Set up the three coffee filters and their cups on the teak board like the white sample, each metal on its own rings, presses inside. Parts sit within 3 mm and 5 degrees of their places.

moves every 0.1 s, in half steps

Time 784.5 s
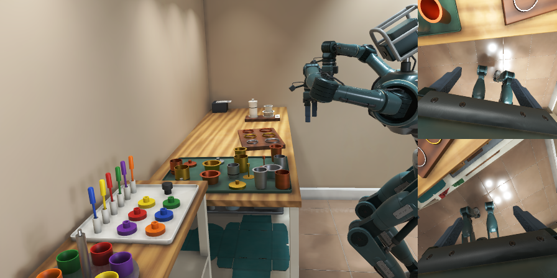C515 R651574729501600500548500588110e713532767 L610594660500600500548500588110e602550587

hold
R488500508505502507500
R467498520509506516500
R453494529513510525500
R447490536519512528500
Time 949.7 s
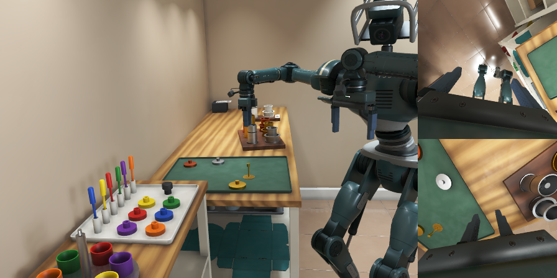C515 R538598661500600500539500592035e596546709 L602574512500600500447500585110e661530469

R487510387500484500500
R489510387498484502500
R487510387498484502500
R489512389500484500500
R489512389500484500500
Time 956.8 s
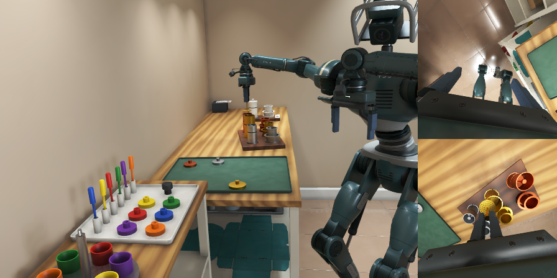C515 R545581726500600500540500591010e617541714 L602574512500600500447500585110e661530469

R505504505
R512508513
R515520517500502502500
R513532517e514514503
R508546510
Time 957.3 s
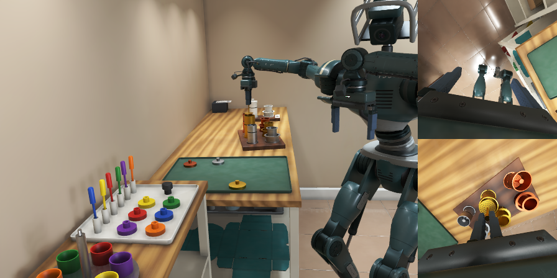C515 R548586729499600500541501591010e620543714 L602574512500600500447500585110e661530469

R503556505
R500560500
R500558500
R500544500
R500530500
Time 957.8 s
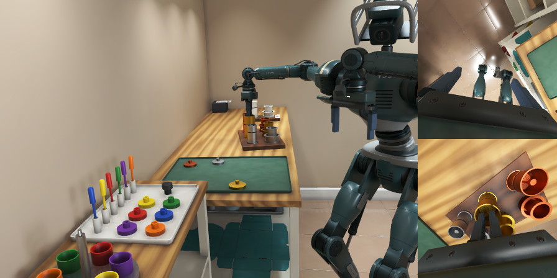C515 R548601729499600500541500591010e621545714 L602574512500600500447500585110e661530469

R500520500
R500516500
hold
hold
hold
R500500500500500500510
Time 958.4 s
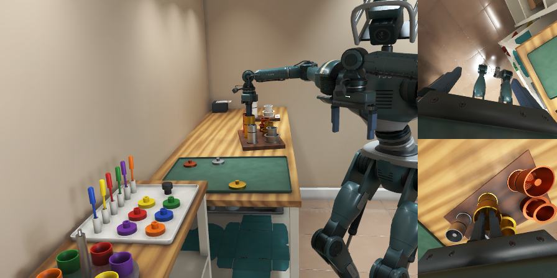C515 R548603729499600500541500591010e621545714 L602574512500600500447500585110e661530469

R500500500500500500505
hold
hold
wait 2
R500474500e500500500
R495450495e498500500
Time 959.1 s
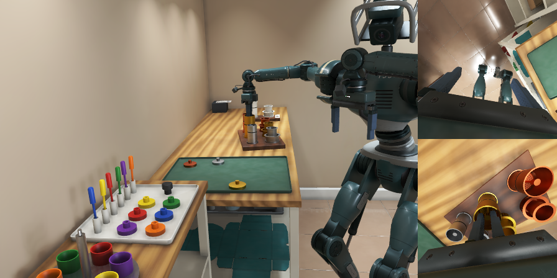C515 R548601729499600500541500591015e621545714 L602574512500600500447500585110e661530469

R474460468
R447486440502498502500
R431508422
R429518418501498504500
R429522418501496504500e441512490
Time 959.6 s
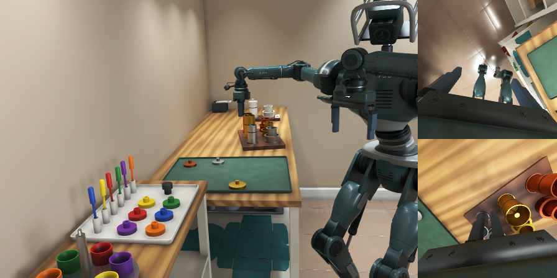C515 R534598714497600501540500592015e611545713 L602574512500600500447500585110e661530469

R429524418501496504500e431516486
R425524419501498504500
R427524419501498504500
R429524418503498505500
R429524418503498507500
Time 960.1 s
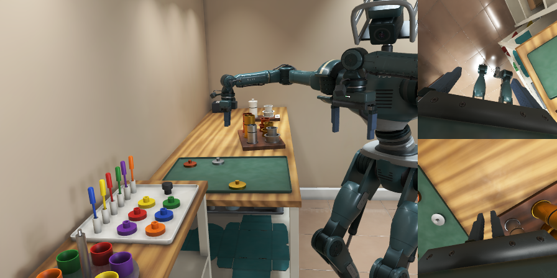C515 R515605691494600503538500593015e591548707 L602574512500600500447500585110e661530469

R429524420501498506500
R429522420501496504500
R429524420501496504500
R427524417501498504500
R427522417501498506500
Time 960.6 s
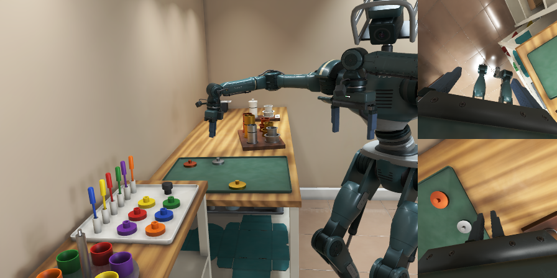C515 R496611669490599504535500594015e571553693 L602574512500600500447500585110e661530469

R429522418503496507500
R429524420
R431524420501498504500e441512412
R436522425501498506500
R444516437501498506520
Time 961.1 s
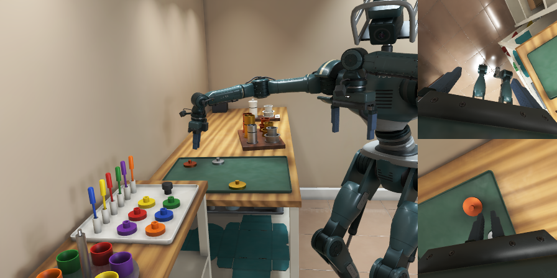C515 R477618647485599505533500594015e555557670 L602574512500600500447500585110e661530469

R460512455
R475508472502498502500
R486504487
hold
hold
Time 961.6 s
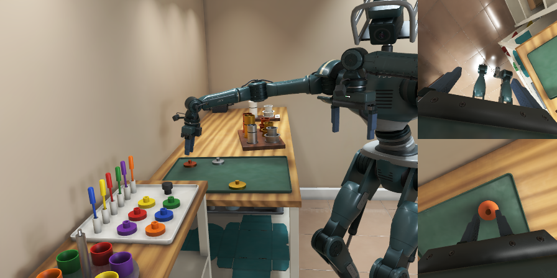C515 R471620640484598506532500595035e551558659 L602574512500600500447500585110e661530469

hold
hold
hold
R502512500
R502526500
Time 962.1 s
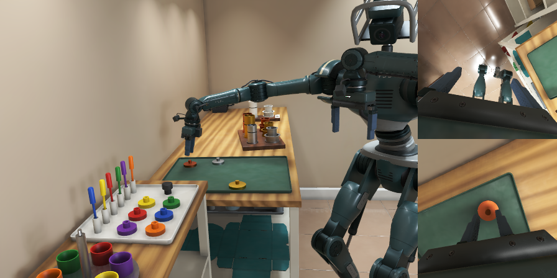C515 R471621640483598506532500595035e551559660 L602574512500600500447500585110e661530469

R502538500
R502544500500502500500
R500538500
R500526500
R500512500
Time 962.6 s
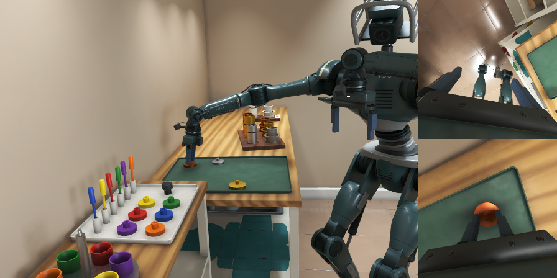C515 R471630641483598506533500594035e551563658 L602574512500600500447500585110e661530469

hold
hold
R500500498500500500464
hold
R500500500
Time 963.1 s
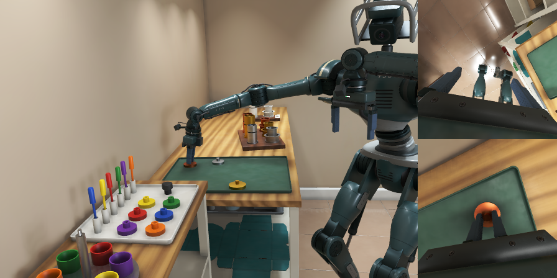C515 R471630640483598506533500594016e551563658 L602574512500600500447500585110e661530469

hold
hold
hold
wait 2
R500486500
R503472505
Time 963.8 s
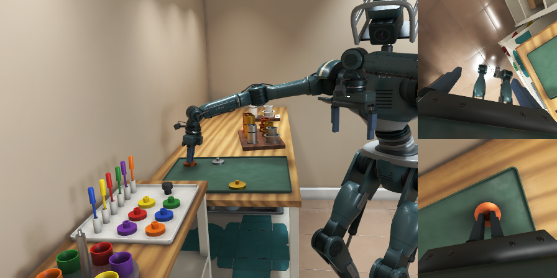C515 R471629640483598506533500594013e551563658 L602574512500600500447500585110e661530469

R515466526500502500500
R530464551500504500500
R544466575498506500500
R553468587498508500500
R558472592500510498500
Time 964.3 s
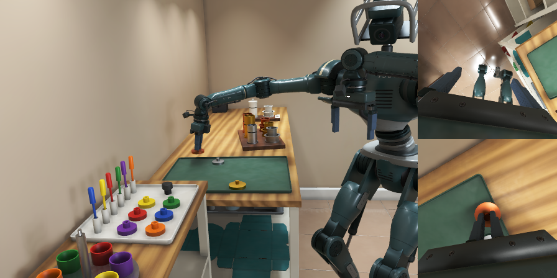C515 R482620658483598506538500593013e559558678 L602574512500600500447500585110e661530469

R557474590500510498500
R556474592500510500500
R558474594500510500500
R558474594500510498500
R556476592498510498500
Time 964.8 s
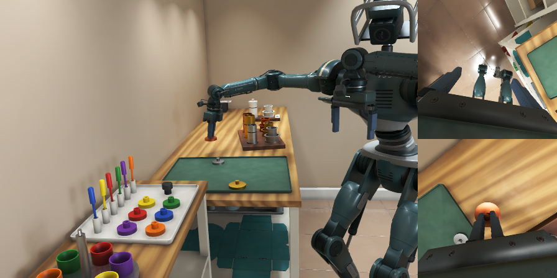C515 R497612683485598508546500589013e576552697 L602574512500600500447500585110e661530469

R556476592498510500500
R556476593500510500500
R558476594500510500500e566488538
R556476592500510500500
R558476594500510500500
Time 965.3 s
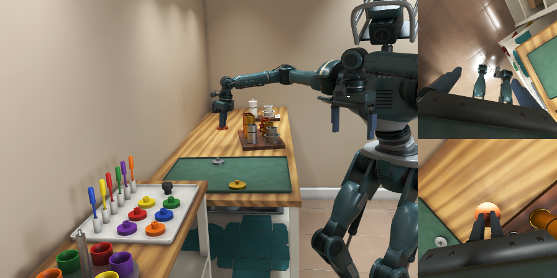C515 R512606708485598509555501584013e594548708 L602574512500600500447500585110e661530469

R558476594502510498500
R556476592500510498500
R556474593500510500500
R556474593500510500500e543500511
R558476594500510500500
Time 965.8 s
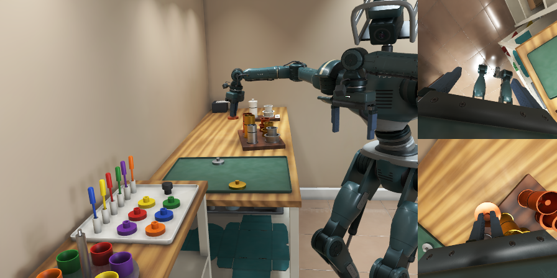C515 R528599734486599510562501578013e608545712 L602574512500600500447500585110e661530469

R556478592500510500500
R556476592502510500500
R552478584502510500500
R544480571500508498500
R534486554500506498500
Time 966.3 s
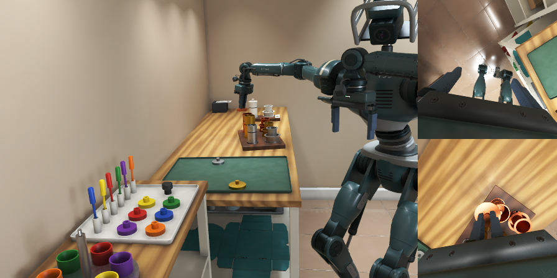C515 R541594755487599511568501573013e614543713 L602574512500600500447500585110e661530469

R522492533e502504500
R509496516
hold
hold
hold
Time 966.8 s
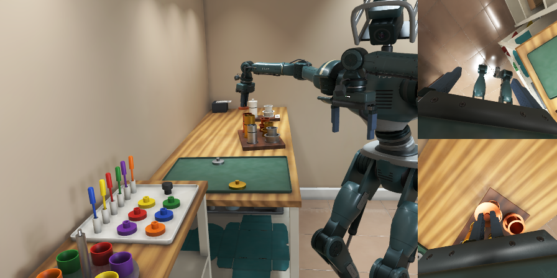C515 R543592759488599511569500572013e614544713 L602574512500600500447500585110e661530469

R509502498
R517506495502502500500
R524516493
R522528492
R513530495
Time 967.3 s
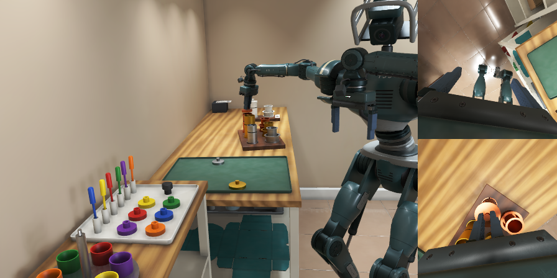C515 R548597758488598513570500572013e620544714 L602574512500600500447500585110e661530469

R504526499
R500522500
R498518500
hold
hold
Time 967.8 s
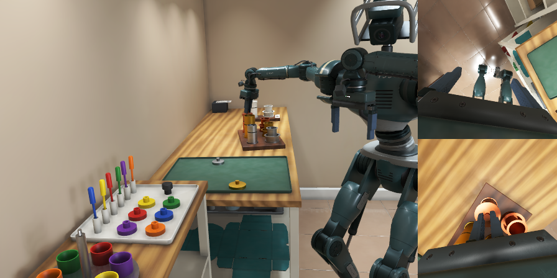C515 R548602758488598512570500572013e620545714 L602574512500600500447500585110e661530469

hold
R500500500
R500500500500500502511
hold
R502500500500500500500
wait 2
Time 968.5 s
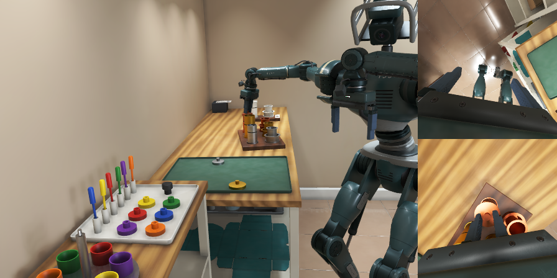C515 R548602758487598512570500572024e621546714 L602574512500600500447500585110e661530469

hold
R500480500
R499462494
R495458466500498500500e510492500
R489466434500494500500e516494501
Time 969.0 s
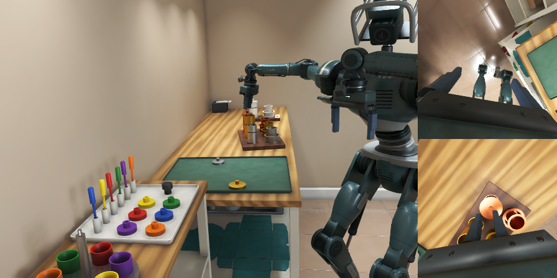C515 R547594753487598512569500572024e622544714 L602574512500600500447500585110e661530469

R484482411498490498500e516492499
R483496396498488498512e510492500
R482506390496486497500e508498500
R483512388496486497500e500500500
R482516390496486497500e492502500
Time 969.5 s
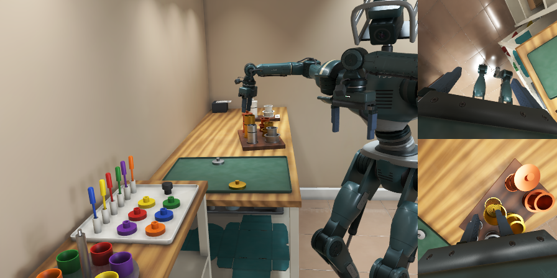C515 R543595724488599509560500580036e625542714 L602574512500600500447500585110e661530469

R481518388496486497500e482504500
R480516390496486497500e471506500
R480516390498486498500
R482516392498486498500
R482516390496486497500
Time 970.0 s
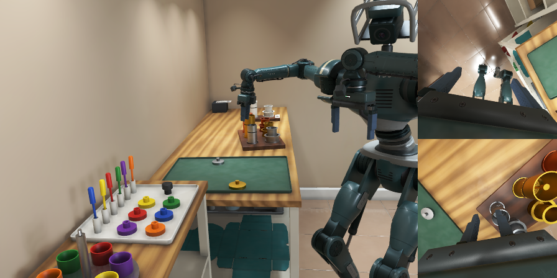C515 R538599695489599506549500587036e617543714 L602574512500600500447500585110e661530469

R482516390496488497500
R483516388498486498500
R482516390498486498500e431520486
R482516390496486497500
R482516392497486495500
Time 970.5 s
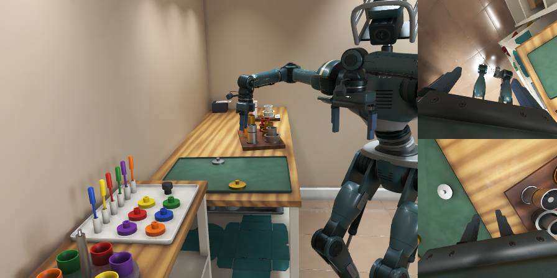C515 R534603665491600503537500593036e599546710 L602574512500600500447500585110e661530469

R482516392499486496500
R482516390498486498500
R482516392498488498500
R482516390498488498500
R482514390498486498500
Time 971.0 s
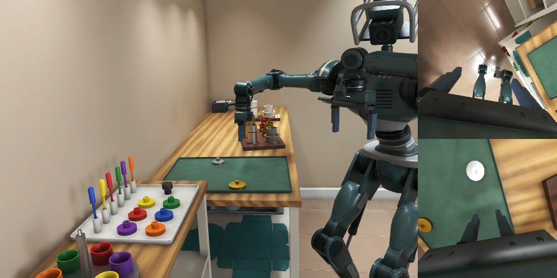C515 R529608635494600502526499597036e576552697 L602574512500600500447500585110e661530469

R482514390498486498500
R482516392498486498500
R484516392498486498500
R484516392498486498500e442512414
R484516392498486498500
